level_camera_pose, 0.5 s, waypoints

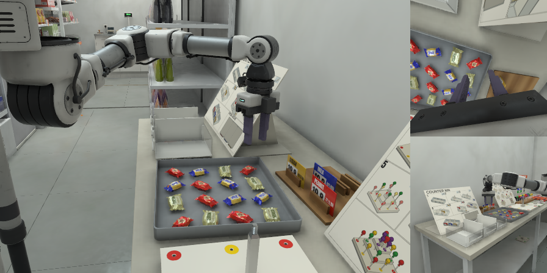R 137 292 792, -1 100 -1, 80 1 60, 43. Base. Camera 1247, 1 35 94, 100 -2 0
R534573448499600499580501560043 B500500500

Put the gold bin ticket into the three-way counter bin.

R559576435500600500597500523043
